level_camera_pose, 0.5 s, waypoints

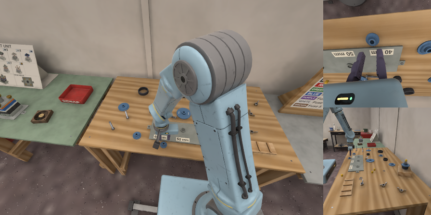R -1 599 322, 1 100 -8, -100 1 -1, 29. Base. Camera 653, 0 76 66, 100 0 0
R500650330501600492400501499029 B500500500

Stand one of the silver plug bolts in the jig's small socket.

R500651328500600499401500514029
